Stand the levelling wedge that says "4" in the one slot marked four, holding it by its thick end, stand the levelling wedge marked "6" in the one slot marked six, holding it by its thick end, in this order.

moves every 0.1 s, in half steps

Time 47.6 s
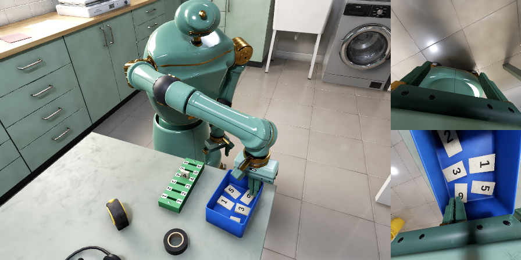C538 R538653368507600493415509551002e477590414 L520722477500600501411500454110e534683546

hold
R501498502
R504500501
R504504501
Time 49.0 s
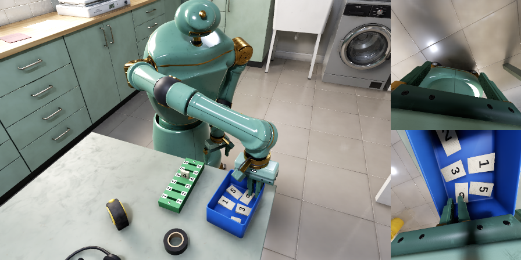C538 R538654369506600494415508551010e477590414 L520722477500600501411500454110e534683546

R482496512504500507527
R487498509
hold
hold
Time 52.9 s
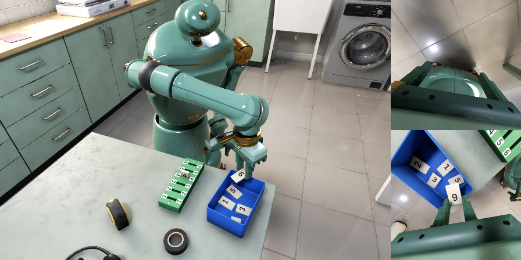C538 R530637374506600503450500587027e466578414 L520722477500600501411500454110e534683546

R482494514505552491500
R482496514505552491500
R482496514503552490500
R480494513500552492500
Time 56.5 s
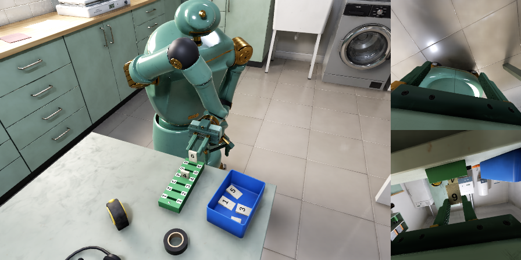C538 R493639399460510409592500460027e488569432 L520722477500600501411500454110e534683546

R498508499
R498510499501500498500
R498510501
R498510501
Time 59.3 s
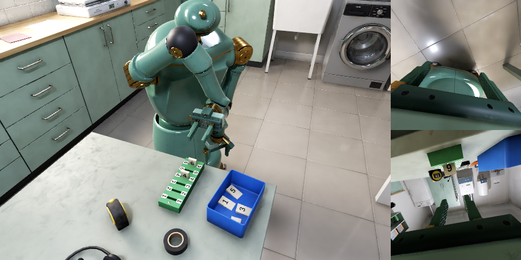C538 R496631406460512409592499460038e487562438 L520722477500600501411500454110e534683546

hold
hold
hold
hold
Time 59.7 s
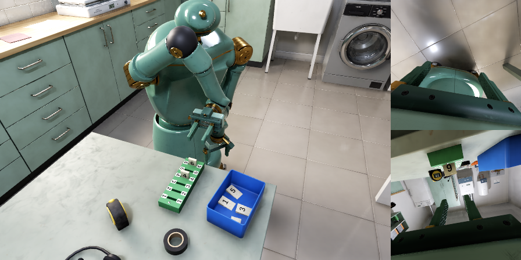C538 R496631406460511409592499460038e487562438 L520722477500600501411500454110e534683546

hold
hold
hold
hold
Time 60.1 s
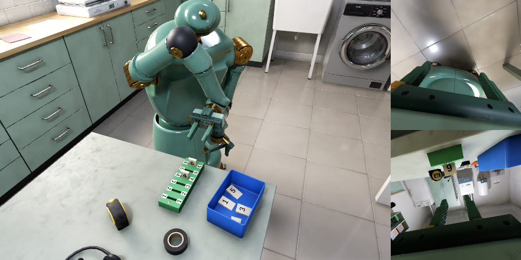C538 R496631406460511409592499460038e487562438 L520722477500600501411500454110e534683546

done
